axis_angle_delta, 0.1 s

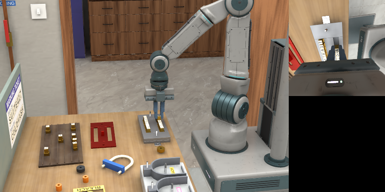R 314 -96 53, -1 0 -100, -100 3 0, 12. Base. Camera 578 1313 737, -13 -91 -39, -99 14 0

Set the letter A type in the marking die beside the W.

position: 0.0 0.2 -1.0; rotation: 0.01 -0.99 0.12 0.1; gripper: 0.0
base: 0.0 0.0 0.0
